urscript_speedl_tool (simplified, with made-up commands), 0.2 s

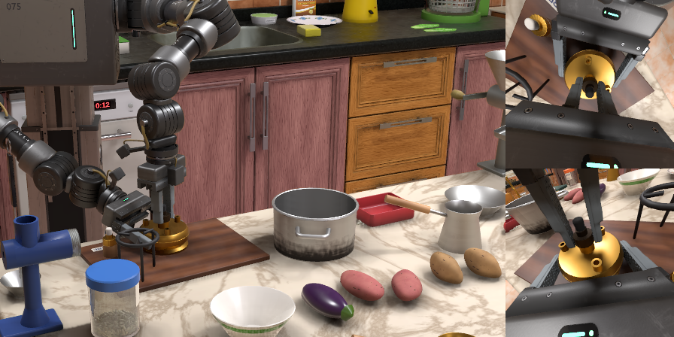R -186 720 1640, 83 33 -46, -49 0 -87, 105. L -183 677 1638, 0 100 0, 49 0 87, 27. Camera 759, 0 33 94, 100 -1 0

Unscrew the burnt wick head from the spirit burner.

right: speedl(in_tool([0.000, 0.000, 0.000, 0.00, 0.00, 0.00]), a=5)
right: rq_move(35)
left: speedl(in_tool([0.000, 0.000, 0.000, 0.00, 0.00, 0.02]), a=5)
left: rq_move(255)
